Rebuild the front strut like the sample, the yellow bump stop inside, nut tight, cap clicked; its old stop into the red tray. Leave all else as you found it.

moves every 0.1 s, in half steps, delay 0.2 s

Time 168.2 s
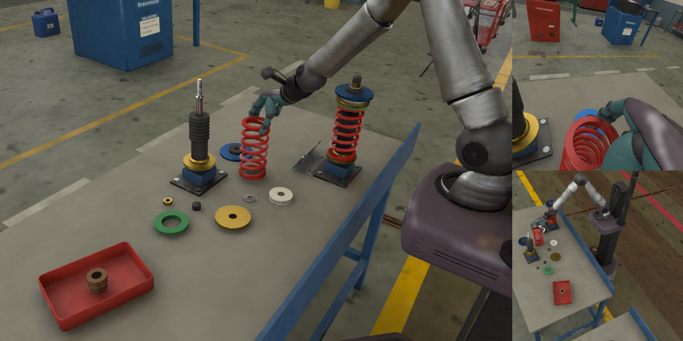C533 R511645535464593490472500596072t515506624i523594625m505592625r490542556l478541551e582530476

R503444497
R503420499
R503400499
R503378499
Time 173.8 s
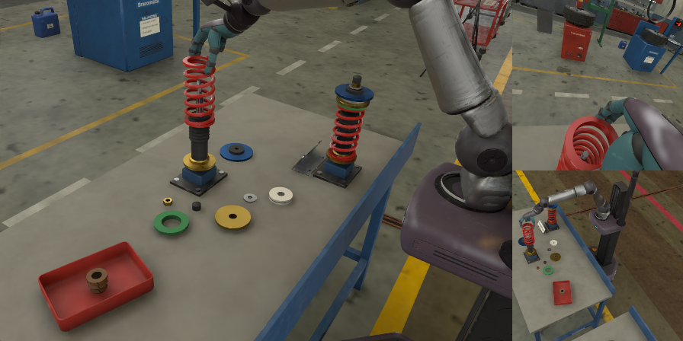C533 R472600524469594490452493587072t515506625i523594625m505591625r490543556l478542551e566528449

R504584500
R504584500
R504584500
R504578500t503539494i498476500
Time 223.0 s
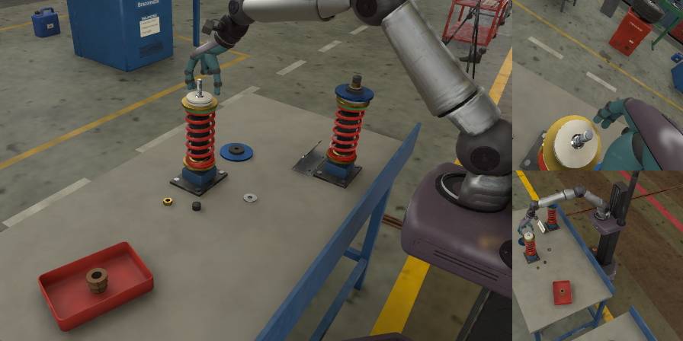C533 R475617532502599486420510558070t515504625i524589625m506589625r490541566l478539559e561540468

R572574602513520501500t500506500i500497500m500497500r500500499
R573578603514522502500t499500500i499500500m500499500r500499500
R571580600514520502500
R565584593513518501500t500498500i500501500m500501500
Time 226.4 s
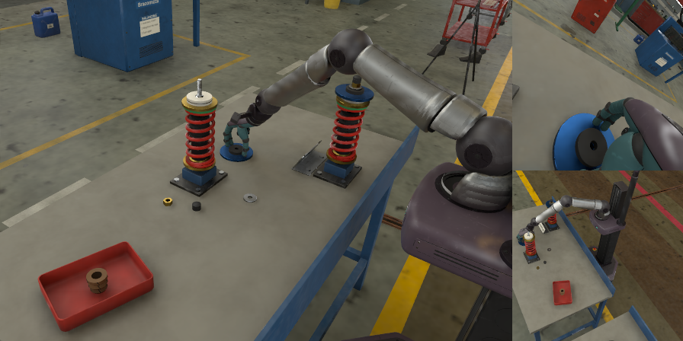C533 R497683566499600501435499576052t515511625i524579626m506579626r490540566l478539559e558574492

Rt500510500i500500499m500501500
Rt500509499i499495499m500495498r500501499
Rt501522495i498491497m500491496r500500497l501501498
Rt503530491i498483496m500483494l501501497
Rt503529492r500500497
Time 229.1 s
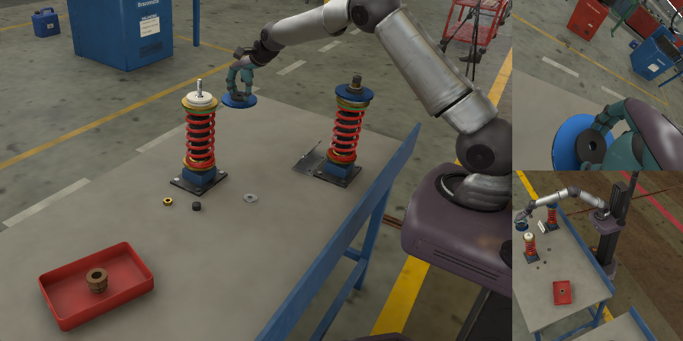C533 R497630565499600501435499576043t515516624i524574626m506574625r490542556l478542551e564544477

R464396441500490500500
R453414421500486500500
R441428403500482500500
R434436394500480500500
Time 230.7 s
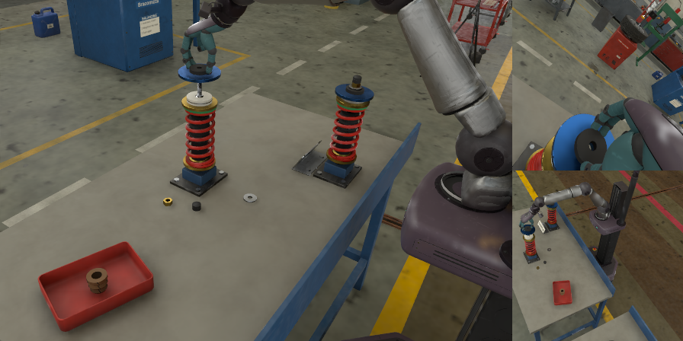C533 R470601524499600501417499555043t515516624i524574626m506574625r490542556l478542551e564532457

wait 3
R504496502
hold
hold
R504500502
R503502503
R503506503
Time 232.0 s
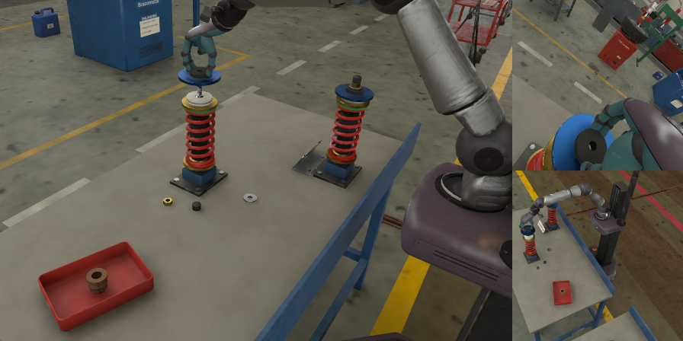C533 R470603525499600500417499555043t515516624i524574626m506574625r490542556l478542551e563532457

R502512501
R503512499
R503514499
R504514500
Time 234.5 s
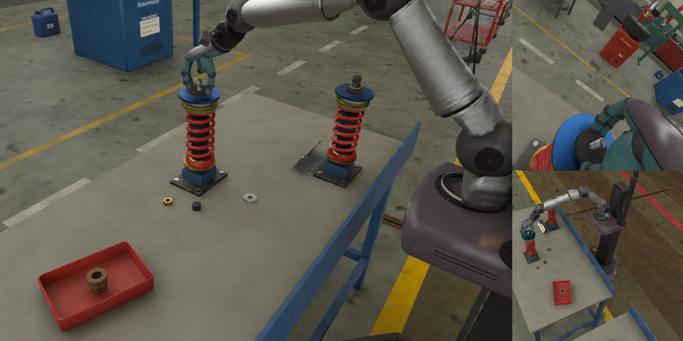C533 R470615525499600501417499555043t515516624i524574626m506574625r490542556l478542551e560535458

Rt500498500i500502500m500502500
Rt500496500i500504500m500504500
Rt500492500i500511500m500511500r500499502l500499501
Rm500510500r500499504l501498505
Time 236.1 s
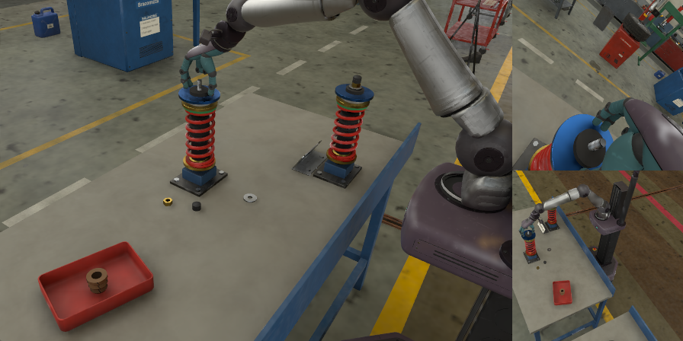C533 R470615525499600501417499555061t515509624i524585626m506585625r490540566l478539559e560535458

R502488501
R502476501
R504458502
R504444500
R504444500
R503452499
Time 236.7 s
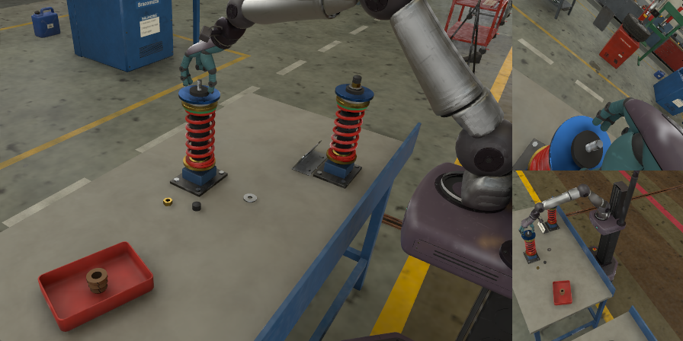C533 R470611525499600500417499555061t515509624i524585626m506585625r490540566l478539559e561534458

hold
R502486501
hold
hold
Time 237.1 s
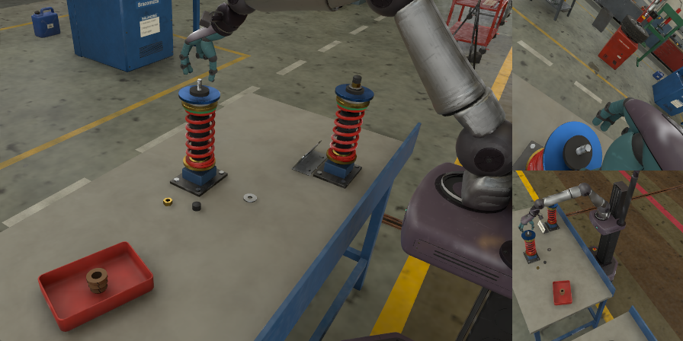C533 R470604525499600501417499555061t515509624i524585626m506585625r490540566l478539559e562533457

hold
R503498499
Rt500498500i499503500m500495498
Rt500492501i496510501m499481490
Rt500484500i493516499m499463470
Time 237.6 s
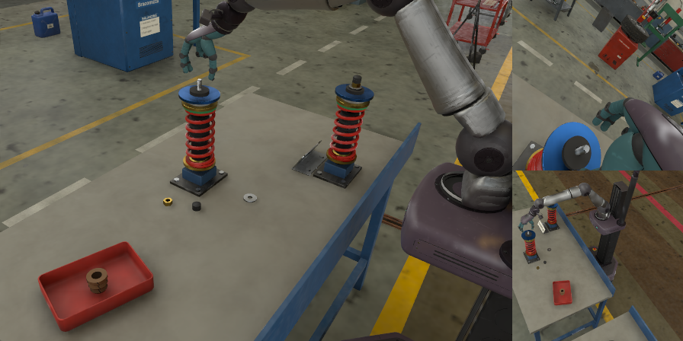C533 R470604525499600500417499555061t515508624i524586626m506584625r490540566l478539559e563533457

Rt500482499i493516498m500465456
Ri495510497m501480461
Rt500494498
Rm501499492
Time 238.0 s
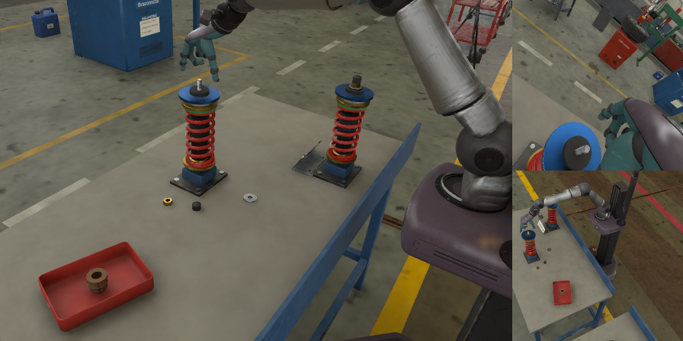C533 R470604525499600501417499555068t515491624i516604624m506544582r490540566l478539559e563533457

hold
Rt500499500
hold
hold
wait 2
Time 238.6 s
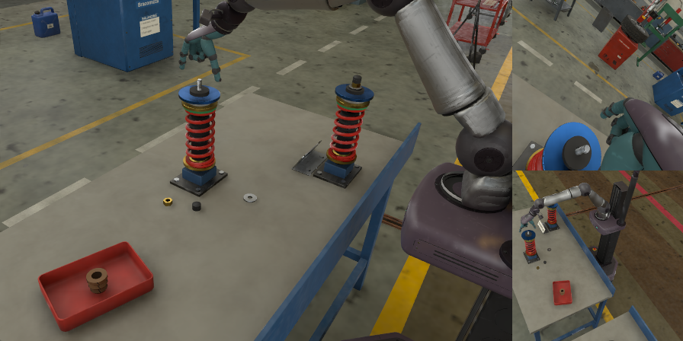C533 R470604525499600500417499555072t515488623i515605623m507543574r490540566l478539559e563533457

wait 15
R507492499
R512486497500502500500t500511502i499490502
R530482487497504501500t500516501i499481497
R547482477493508501500t500516499i500483496
R575486462488514502500t500511494i501486487
R597492450487518501500t501511487i502489486
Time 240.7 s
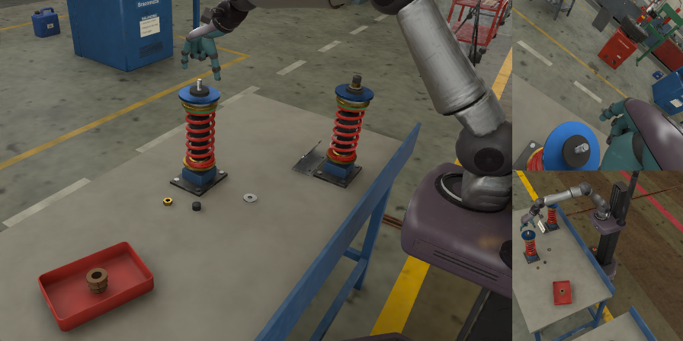C533 R472602524499600500417499556052t515500625i514590624m507543574r490540566l478539559e565530455

R616500441484522502500t501510485i501491489
R627508437484524502500t501509488i500497495
R625520436484524502500i500499498
R618534442484522502500t499500500i500497499
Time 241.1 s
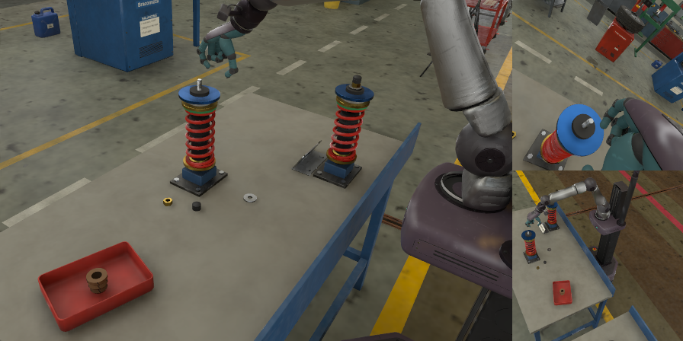C533 R487601516497600493423503564030t516514611i516576608m507543574r490540566l478539559e577520448

R597556450486518503500t500501499i500499500
R575578462490514502500
R547604477i500501500
R527624488
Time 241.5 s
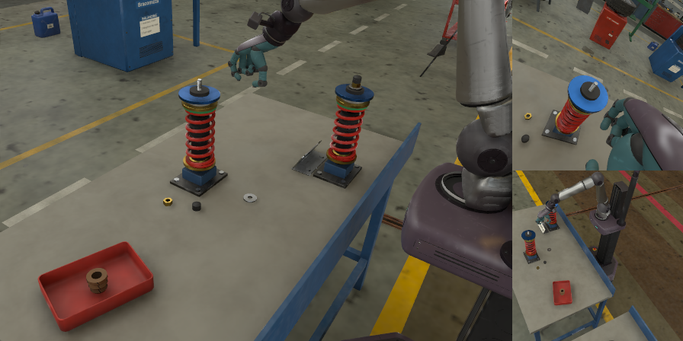C533 R504607507494599485431507572027t516517608i516575608m507543574r490540566l478539559e587515443

R512640497498502499500
R507646499
R504648500
R504650500
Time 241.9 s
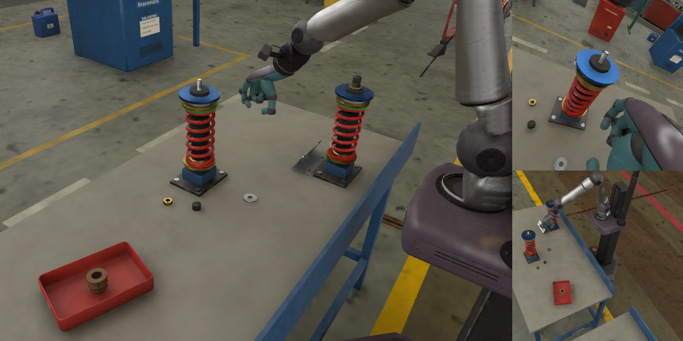C533 R508627504494599484433508574026t516518606i516575607m507543574r490540566l478539559e581519450

R503650499
R503650499
R503648499
R502644501
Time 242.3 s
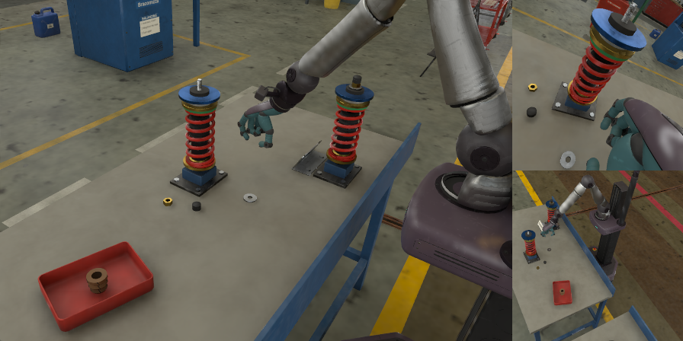C533 R508650504494598484433508574026t516518606i516575607m507543574r490540566l478539559e573528465

R503630499
R503612499
R503582499e487570562
R503556499e493550543
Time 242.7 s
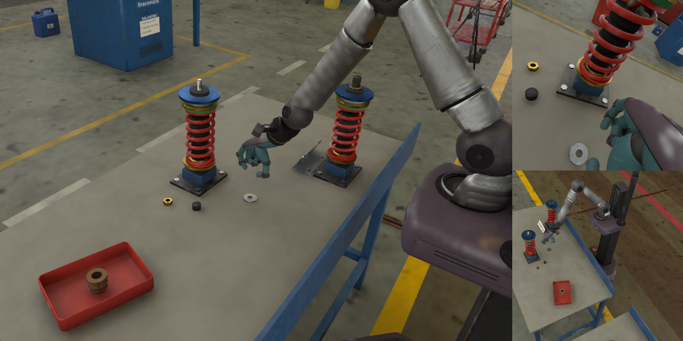C533 R508673504494598483433509574026t516518606i516575607m507543574r490540566l478539559e568543480

R502530501
hold
hold
hold
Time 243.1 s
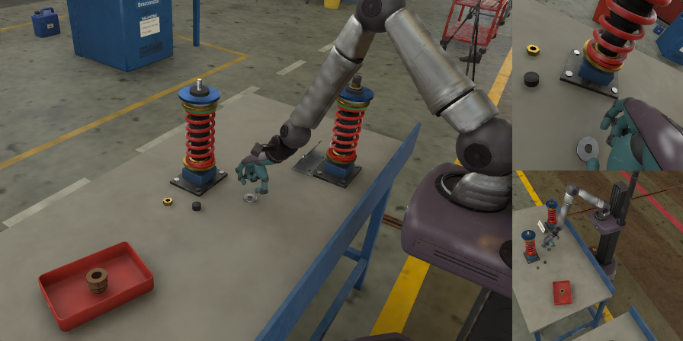C533 R509682504494598484433508574026t516518606i516575607m507543574r490540566l478539559e567549486

hold
R500506500
R500512500
R500522500
R503528499
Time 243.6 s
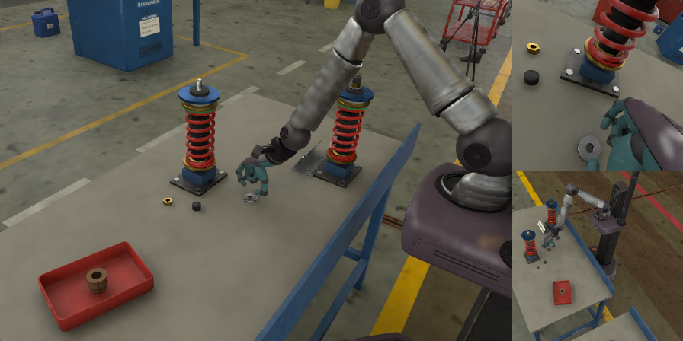C533 R508683504494598484433508574026t516518606i516575607m507543574r490540566l478539559e567550486

R503530499
R503530499
R500522500
R501516498
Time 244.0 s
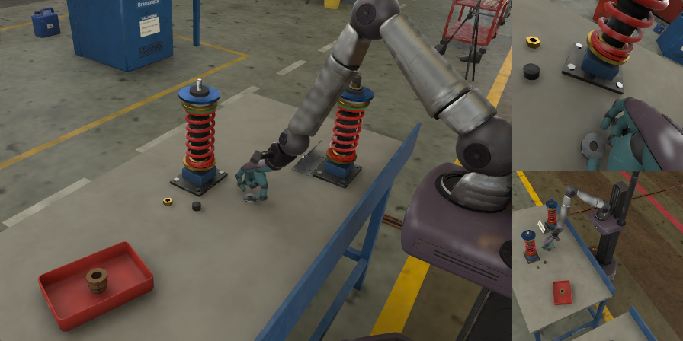C533 R509688504494598484433508574026t516518606i516575607m507543574r490540566l478539559e566554488

hold
hold
hold
hold
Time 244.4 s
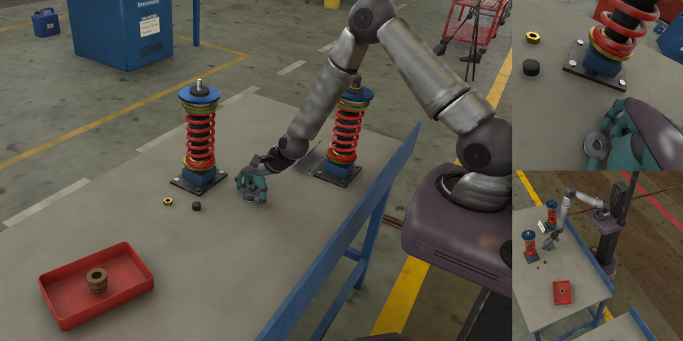C533 R508689505494598484433508574026t516518606i516575607m507543574r490540566l478539559e565555489

Rt501512500i501489501
hold
Ri501489501
Rt500499499i500500499
Ri501497498m500500498r500500499l500500499
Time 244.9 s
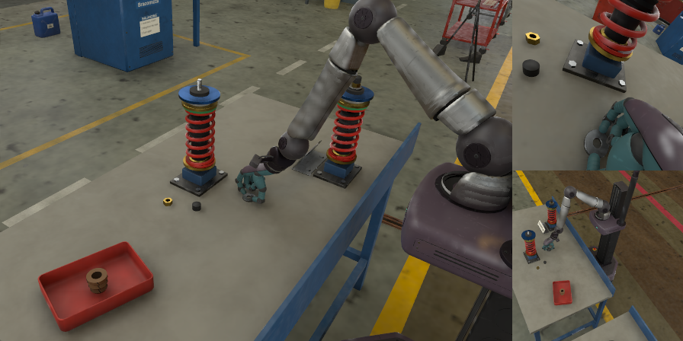C533 R508689505493599484433508574017t517524608i517569609m507543574r490540566l478539559e565555489

Rt500502497i501495497m500500497r500500497l501500497
Rt500503498m500500497
R503500499t500506498i501494499m500500497r500500497
Ri501493499m500500497r500500497l501500498
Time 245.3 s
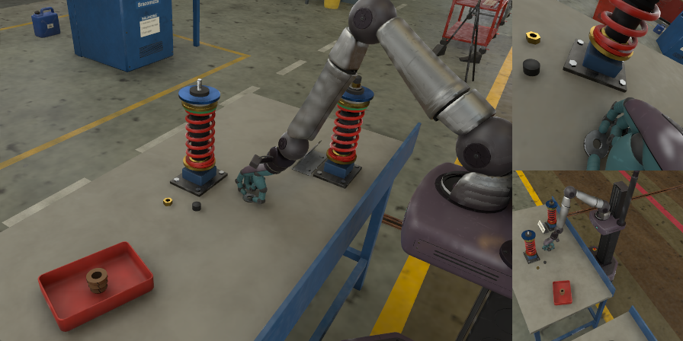C533 R508690504494598484433508574018t517523607i517569607m507543572r490540564l479539557e565555489

Rm500500497l500500498
Rm500500497r500500497l500500498
Ri501493498m500500497r500500497l500500498
hold
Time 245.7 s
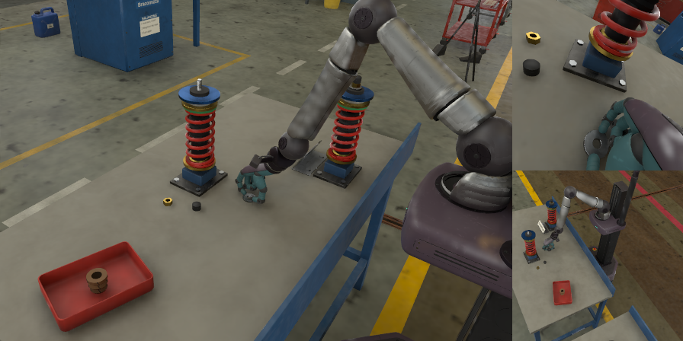C533 R508689504494598484433508574018t517523607i517568607m507543568r490540561l479539555e565555489

R503496499m500500497r500501497l500501498
R503486499
R503466499
R503440499m500501498r500501499l500501499
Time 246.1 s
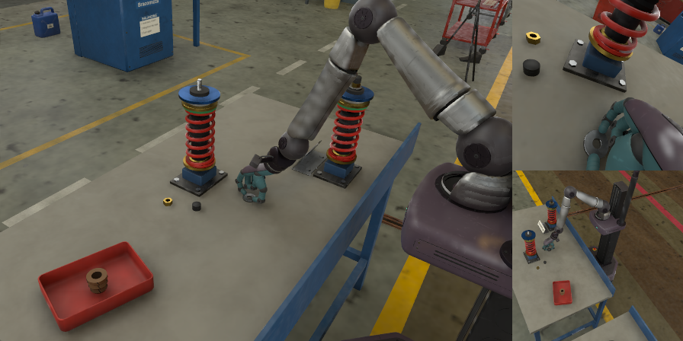C533 R508689504494598484433508574018t517523607i517569608m507543565r490541557l479540552e565555489

R503410499
R501384498
R502364501m500501499r499501499l500501499
R500354500
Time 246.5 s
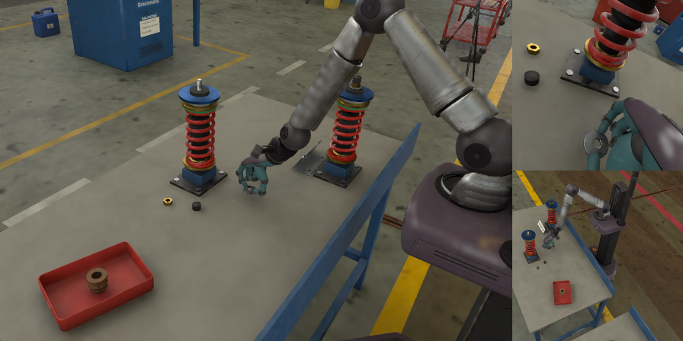C533 R509678504494598484433508574018t517523607i517569608m507544563r490542557l478541551e568545483

R503350499
R501348498
R503348499
R503348499
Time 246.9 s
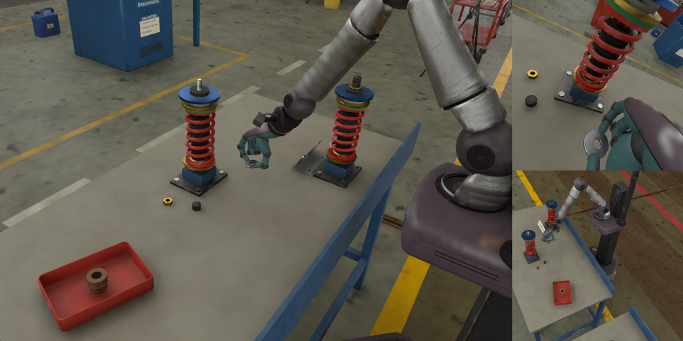C533 R508655504494599484433508574019t517523607i517569608m507545562r490542556l478542551e573529467

R500350500
R497352503
R485362509
R471376518
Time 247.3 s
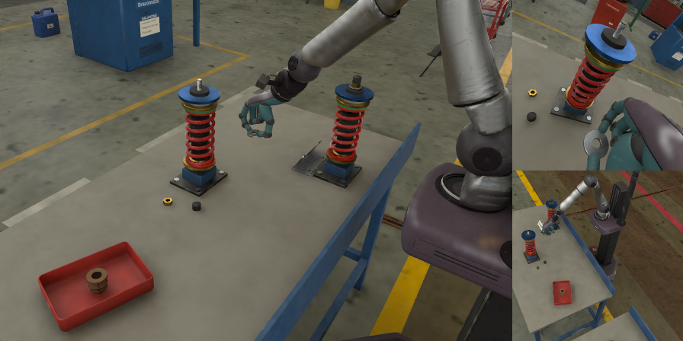C533 R508631504494598484433508574019t517523607i517569608m507545562r490542556l478542551e580519450

R445398531500498500500
R420418544
R400436555500496500500
R387448561
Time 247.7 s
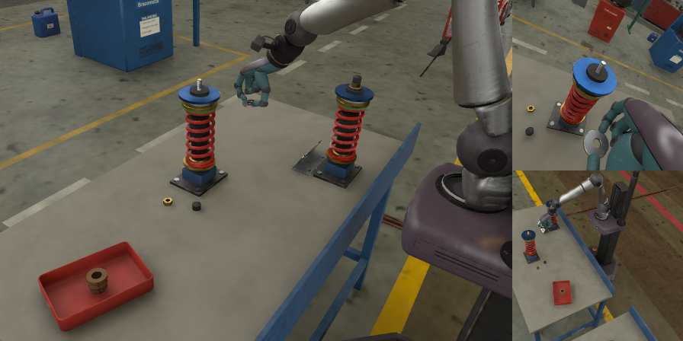C533 R501614508494598484433508574019t517523607i517569608m507545562r490542556l478542551e581518445

R384458564500496500500
R387468561
R398480555
R418494543499498502500
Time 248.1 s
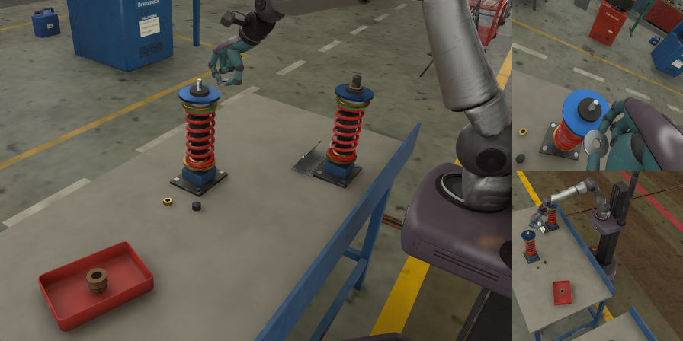C533 R483607518495598483431509572019t517523607i517569608m507545562r490542556l478542551e568526451

R443506532
R466514518
R485514511
hold
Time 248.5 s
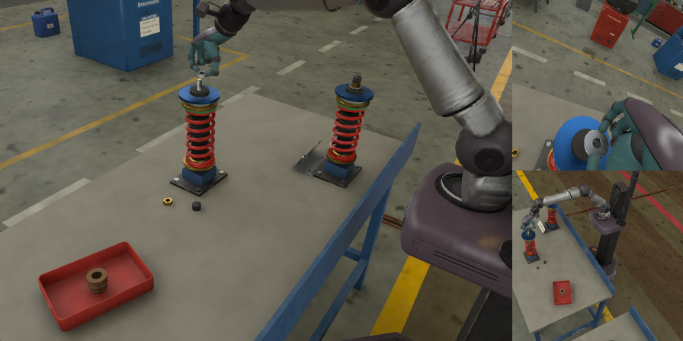C533 R471607524495598483431509572019t517523607i517569608m507545562r490542556l478542551e560535457

hold
R502500501502500501500
hold
hold
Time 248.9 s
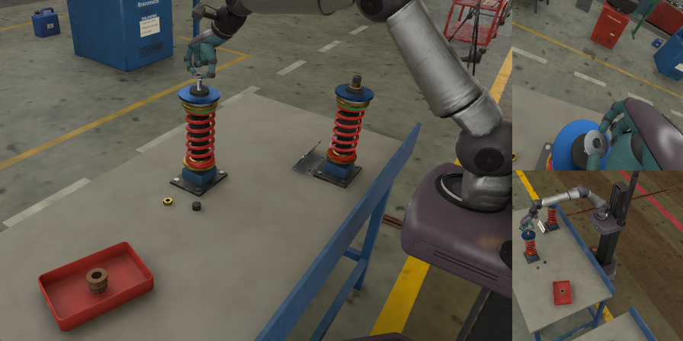C533 R470608525494598483431508572019t517523607i517569608m507545562r490542556l478542551e559536458

hold
R504498500
R505502498
R507506499
R505510498
R504512500
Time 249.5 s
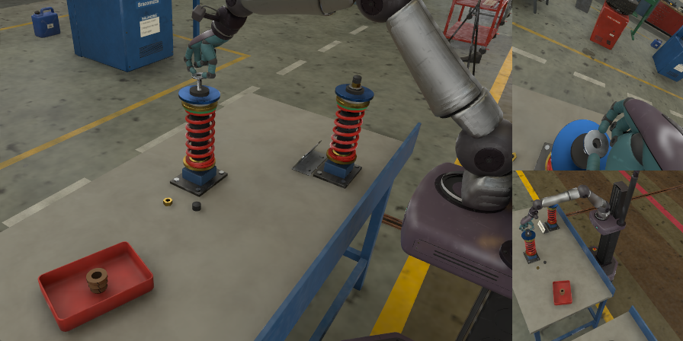C533 R471609524494598484431508572019t517523607i517569608m507545562r490542556l478542551e560536458

R503512499
R503514499
R503512499
R503514499
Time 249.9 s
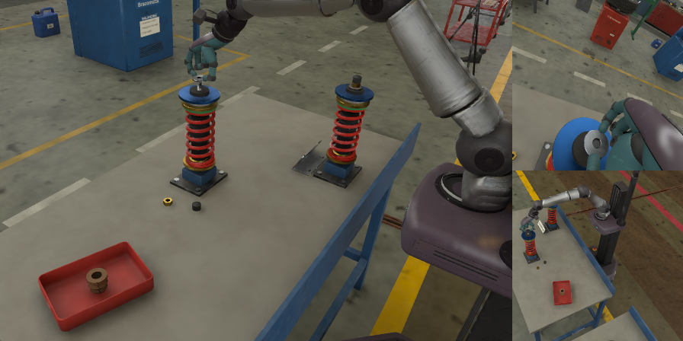C533 R471611524494598484431508572019t517523607i517569608m507545562r490542556l478542551e559536458

R503512499
R503514499
R503512499
R503514499
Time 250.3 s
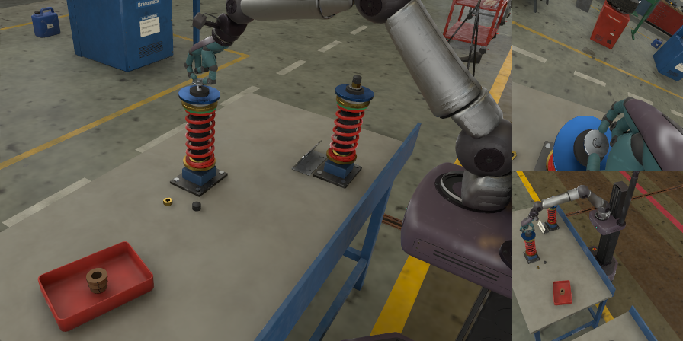C533 R471613524494598484431508572019t517523607i517569608m507545562r490542556l478542551e559537458

R503514499
R503514499
R503512499e492508499
R503508499t500504498i501492496r500501500e492506499
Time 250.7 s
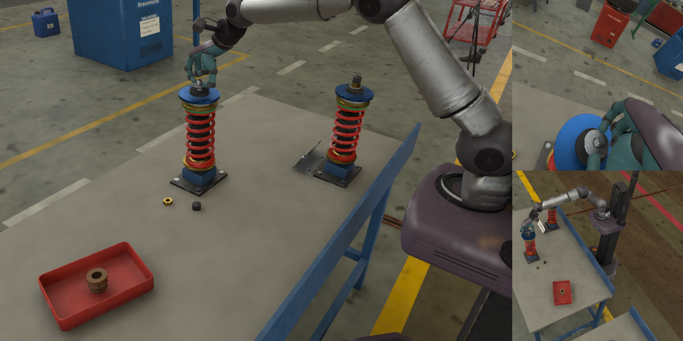C533 R471615524494598484431508572019t517523607i517569608m507545562r490542556l478542551e559537458

Re493506497
hold
hold
hold
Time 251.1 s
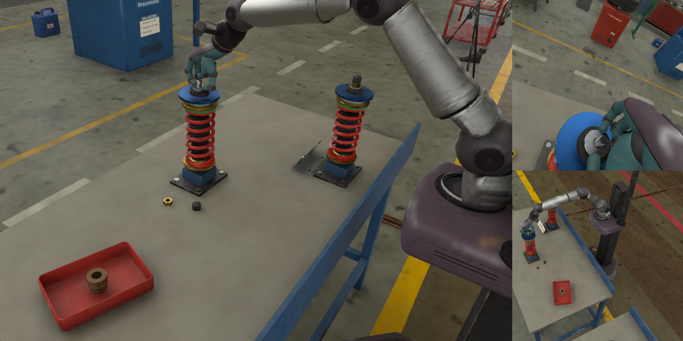C533 R471617524494598484431508572019t517523607i517569608m507545562r490543556l478542551e558538458

Rt500503499i501494498
Rt500501500i500498500
Rt500499500i500501500
Rt500496500i500503500
Ri500504500
hold
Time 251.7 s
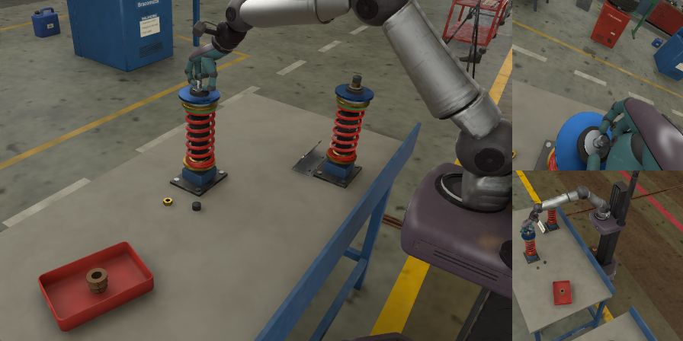C533 R471617524494598484431508572019t517523607i517569608m507545562r490543556l478542551e558538458

Rm500499505r500499502l500499501
Rt500501500m500499506r500498506l501498505
Rm500500506r500499504l500498504
Rm500500506r500497504l501498506
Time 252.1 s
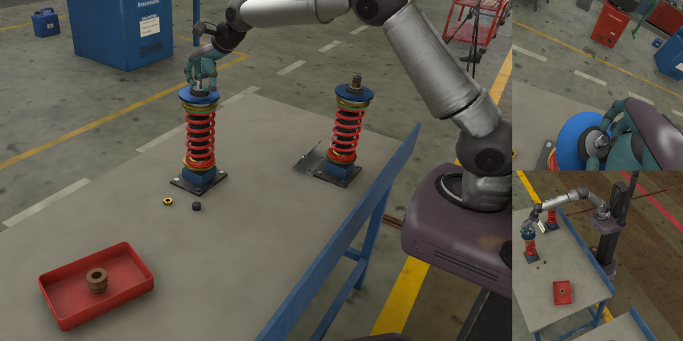C533 R471617524494598484431508572024t517519607i517573608m507544565r490542557l478542551e558538458

Rm500500505r500498504
Rm500499505l501499504
hold
Rr500501502
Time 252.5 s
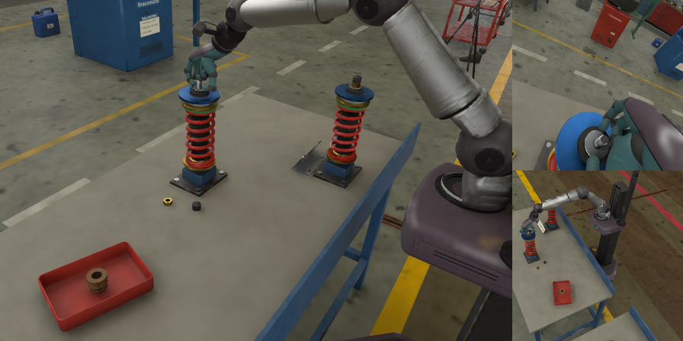C533 R471617524494598484431508572023t517520607i517573608m507544572r490539563l478539558e558538458

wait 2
R504488502
R504474502r500500501
R504450502
R503434499
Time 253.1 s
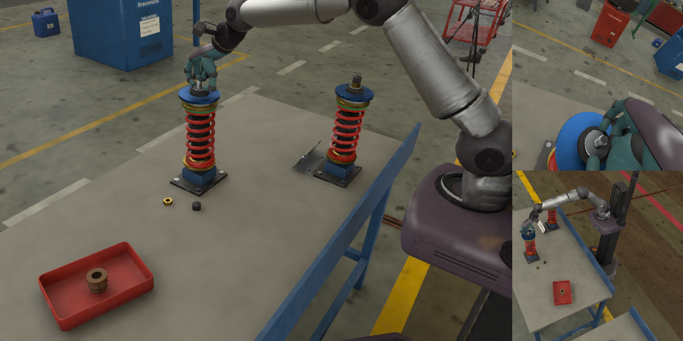C533 R471616524494598484431508572022t517521607i517573608m507543574r490540565l479539559e558537458

R503434499
R503444499
R504466502
hold
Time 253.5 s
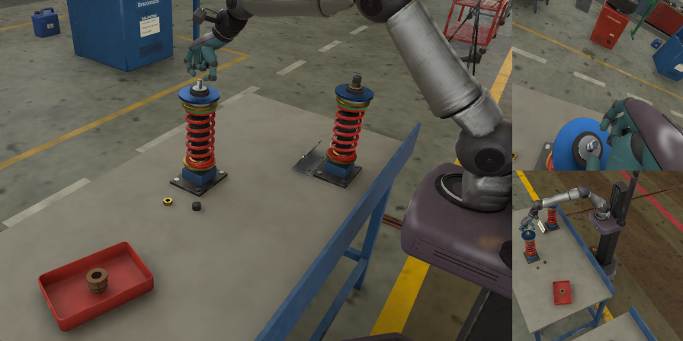C533 R471607524494599484431508572022t517521607i517573608m507543574r490540566l479539559e560535457

hold
hold
R503498499
hold
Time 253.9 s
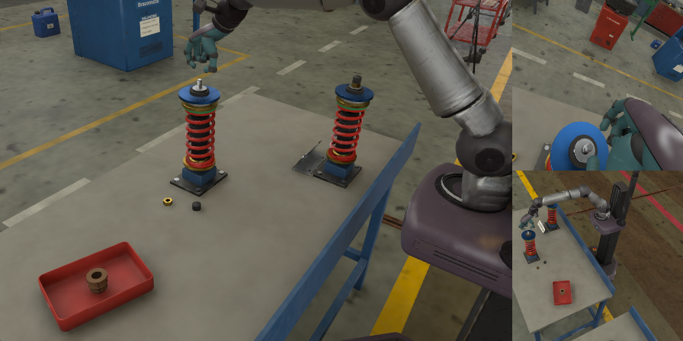C533 R471604524494598484431508572022t517521607i517573608m507543574r490540566l479539559e560535457

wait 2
Rt500499501i499502502
Rt500495508i498508510
Rt502484516i497520516
Rt500474515i499525513
Rt499474508i501520506
Rt498482501i501513500
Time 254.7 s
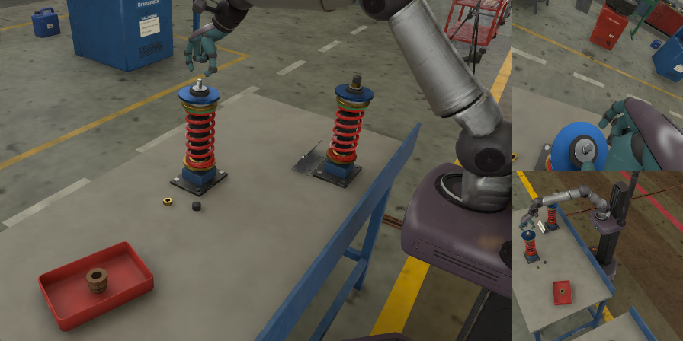C533 R471604524494598484431508572047t518506622i514593624m507543574r490540566l479539559e560535457

Rt498492499
hold
hold
Rt500499500
hold
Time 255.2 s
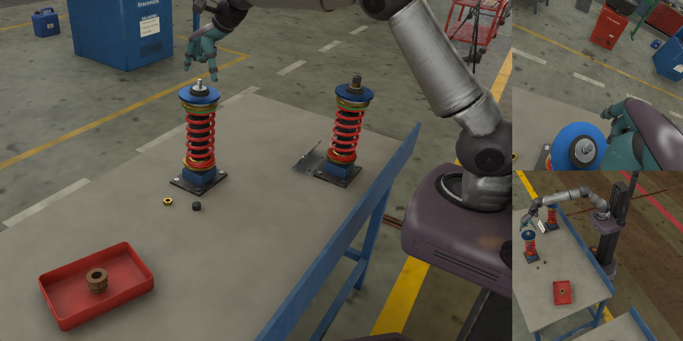C533 R471604524494598484431508572071t515488623i515605624m507543574r490540566l479539559e560535457

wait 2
R499504493500496500500
R493510482503492499500t500507501i500494501
R480522461505484498500t500514501i500488501
R467534440510476498500t500514501i500488501
